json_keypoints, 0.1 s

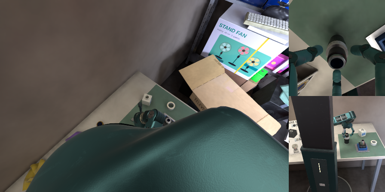R 261 -164 97, 0 0 -100, -85 -52 0, 62, tips 0 -39 152, 34 19 152, -34 20 152. Base. Camera 81 -39 915, 37 -28 -89, -61 -79 0
{"arm": {"points": [261.1, -164.3, 217.3, 295.9, -142.4, 97.4, 226.4, -185.1, 97.2], "thumb": [0.0, -39.4, 152.3], "index": [33.5, 19.4, 152.1], "middle": [-34.0, 19.6, 152.3]}, "base": [0.0, 0.0, 0.000]}

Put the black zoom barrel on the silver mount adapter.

{"arm": {"points": [260.9, -164.0, 198.2, 292.2, -144.7, 78.3, 230.1, -182.9, 78.1], "thumb": [0.0, -34.4, 151.3], "index": [27.5, 15.4, 151.1], "middle": [-28.0, 15.6, 151.3]}}
